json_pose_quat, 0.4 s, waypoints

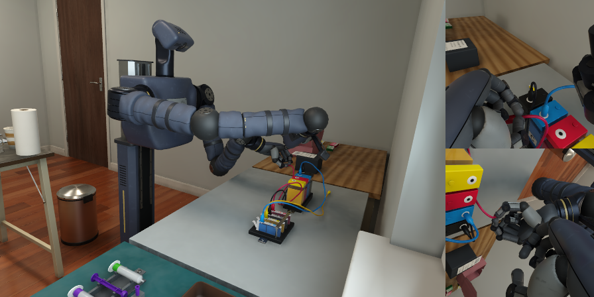R 590 115 239, 3 97 -23, -85 -10 -51, 6, tips 18 32 107, 18 63 108, 6 44 75, -10 40 66, -21 39 59. L 546 149 127, 67 -1 -74, -21 -96 -17, 0, tips 16 -39 106, 19 -53 108, 7 -44 68, -10 -41 61, -22 -40 55. Base. Camera 858 -922 469, -48 84 -25, 86 51 6
{"right": {"position": [0.590, 0.115, 0.239], "rotation": [0.547, -0.679, 0.390, 0.295], "gripper": 0.006, "thumb": [0.018, 0.032, 0.107], "index": [0.018, 0.063, 0.108], "middle": [0.006, 0.044, 0.075], "ring": [-0.010, 0.040, 0.066], "little": [-0.021, 0.039, 0.059]}, "left": {"position": [0.546, 0.149, 0.127], "rotation": [0.044, -0.925, 0.130, -0.355], "gripper": 0.000, "thumb": [0.016, -0.039, 0.106], "index": [0.019, -0.053, 0.108], "middle": [0.007, -0.044, 0.068], "ring": [-0.010, -0.041, 0.061], "little": [-0.022, -0.040, 0.055]}, "base": [0.000, 0.000, 0.000]}

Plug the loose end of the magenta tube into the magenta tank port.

{"right": {"rotation": [0.546, -0.679, 0.390, 0.296], "gripper": 0.007}, "left": {"position": [0.586, 0.120, 0.142], "rotation": [0.013, -0.840, 0.010, -0.543], "thumb": [0.019, -0.049, 0.101], "index": [0.021, -0.044, 0.102], "middle": [0.007, -0.045, 0.066], "ring": [-0.010, -0.042, 0.058], "little": [-0.022, -0.040, 0.053]}, "base": [0.000, 0.000, -0.001]}
